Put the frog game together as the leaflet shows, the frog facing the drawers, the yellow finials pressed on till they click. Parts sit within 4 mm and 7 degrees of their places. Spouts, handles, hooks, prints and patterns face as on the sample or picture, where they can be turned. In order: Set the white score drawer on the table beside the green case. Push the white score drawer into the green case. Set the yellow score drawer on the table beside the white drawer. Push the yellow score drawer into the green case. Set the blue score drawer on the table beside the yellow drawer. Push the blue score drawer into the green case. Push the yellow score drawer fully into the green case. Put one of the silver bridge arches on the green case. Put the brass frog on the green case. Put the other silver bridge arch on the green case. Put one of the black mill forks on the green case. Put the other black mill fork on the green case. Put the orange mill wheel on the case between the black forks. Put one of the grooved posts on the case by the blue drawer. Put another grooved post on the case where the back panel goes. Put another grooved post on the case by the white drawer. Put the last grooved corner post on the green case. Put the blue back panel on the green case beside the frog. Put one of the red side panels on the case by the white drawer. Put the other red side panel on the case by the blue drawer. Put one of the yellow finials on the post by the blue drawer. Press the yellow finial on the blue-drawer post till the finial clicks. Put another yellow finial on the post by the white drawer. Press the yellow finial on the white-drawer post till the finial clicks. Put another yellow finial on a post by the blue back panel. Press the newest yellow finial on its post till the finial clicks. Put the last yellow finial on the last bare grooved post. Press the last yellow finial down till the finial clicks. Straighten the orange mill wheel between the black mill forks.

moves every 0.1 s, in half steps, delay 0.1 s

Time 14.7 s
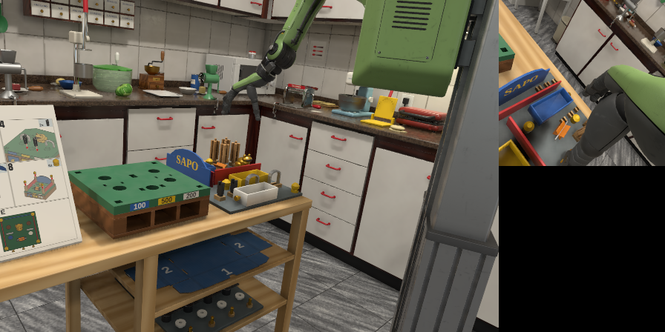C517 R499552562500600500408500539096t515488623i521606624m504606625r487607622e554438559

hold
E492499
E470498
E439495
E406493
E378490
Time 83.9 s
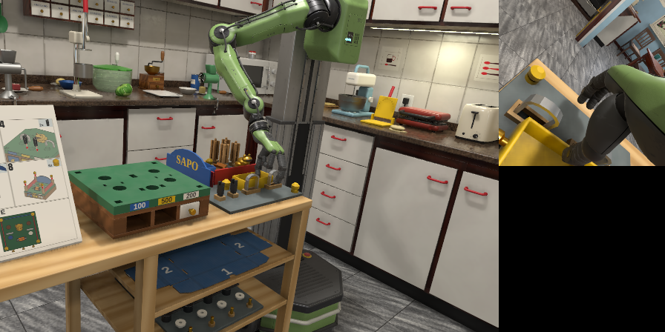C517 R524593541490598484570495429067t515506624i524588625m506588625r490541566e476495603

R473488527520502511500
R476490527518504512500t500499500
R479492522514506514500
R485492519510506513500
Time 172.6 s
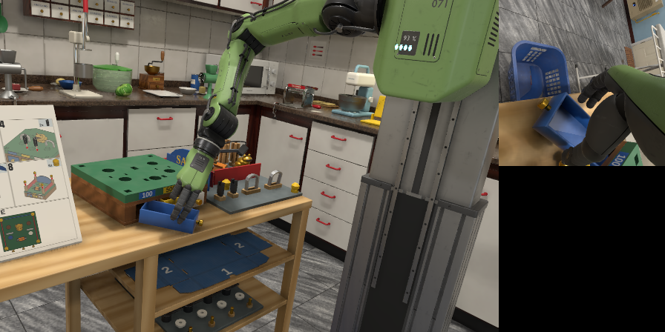C517 R471597467464591518491516402071t515504624i524590625m507590625r490540566e498493530

R501522502488498504500
R501518502491500504500
R503514500494500505500
hold
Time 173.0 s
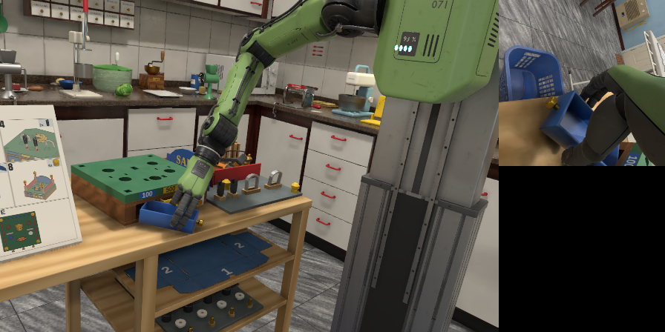C517 R471601467461592510492508401071t515504624i524590625m507590625r490540566e507501533

R500502500498500501500
hold
hold
Rt500506500i500496500m499496500
Rt500513500i500488500m499488500
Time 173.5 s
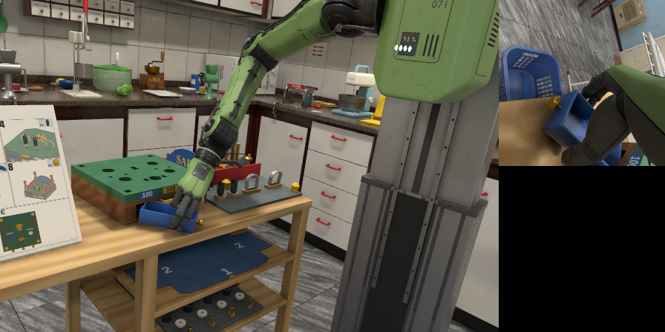C517 R471602467461591509493507401071t515504624i524590625m507590625r490540566e509503533

Rt500513500i500488500m500488500
Rt500511500i500489500m500488500
Ri499498500m500498500
Rt502524497i499492499m500493498r500500497
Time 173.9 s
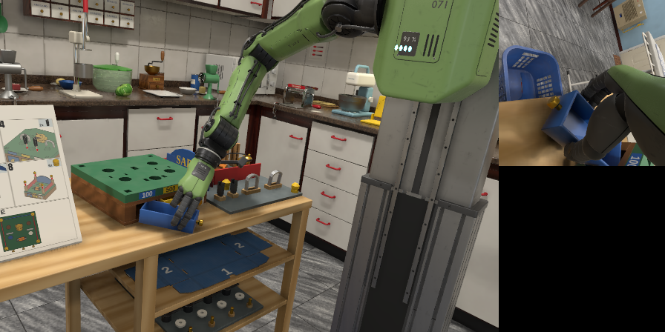C517 R471602467461591509493507401054t515511624i524580626m506580626r490540566e509503533

Rt503538491i498485497m500487495
Ri498483497m499484495r500500497
Rt503538489i498479496m499480494r500500497
hold
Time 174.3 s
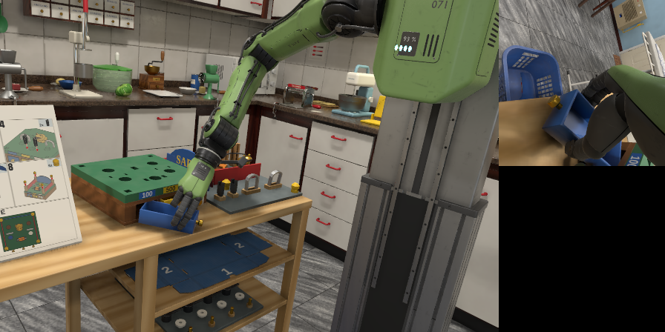C517 R471602467461591509493507401052t515514624i524581625m506581625r490540563e509503533

Rm500480495r500500497
Rr500501497
hold
R503498500
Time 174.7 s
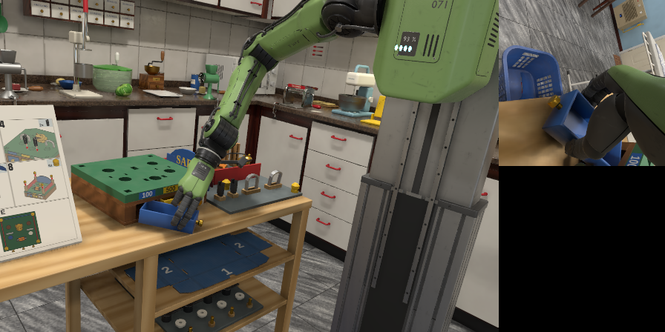C517 R471602467461591509493507401052t515514625i524581625m506581625r490541559e509503533

R514498499500496500500r500501498
R526500498502494499500
R532500496502494499500
R530500497502494499500r500501499
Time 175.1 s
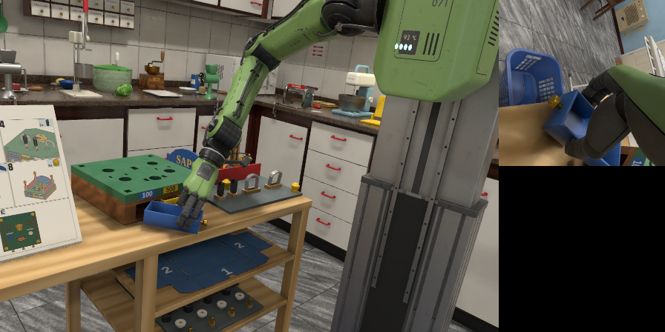C517 R475602467461591509495508400052t515514625i524581625m506581625r490542557e511503534

R519500499
R507500500502498499500
hold
hold
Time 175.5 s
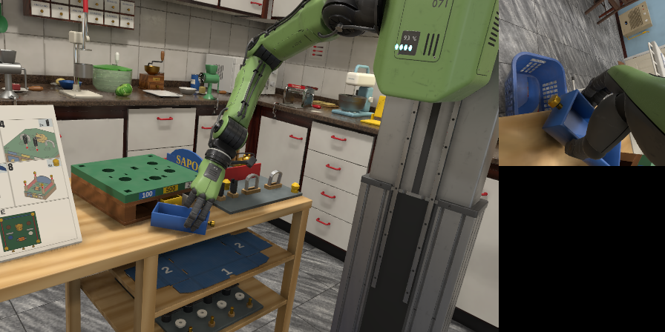C517 R478602466461592509498509400052t515514625i524581625m506581625r490543556e512503535

R499488498504500499500
R500478497509500496500
R500470497516502495500
R501466494520504497500
